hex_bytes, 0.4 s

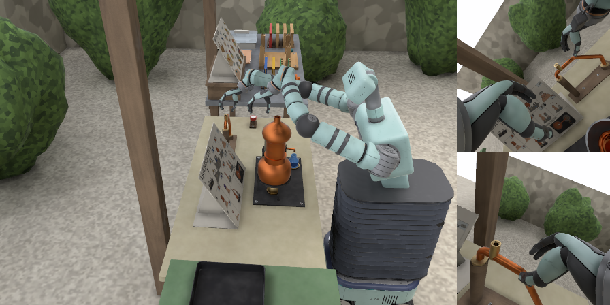R -28 972 1790, -21 89 -40, -97 -16 17, 36, tips 13 15 104, 18 64 105, 4 64 105. L 117 882 1598, -6 100 -4, 100 6 -5, 61, tips 12 -3 104, 18 -76 105, 3 -76 105. Base. Camera 1922, -1 57 82, 100 2 0

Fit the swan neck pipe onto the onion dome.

8008008008008008008F38008008008008008008008008005C556083186984B9993C2800800800800800800800800800800800800
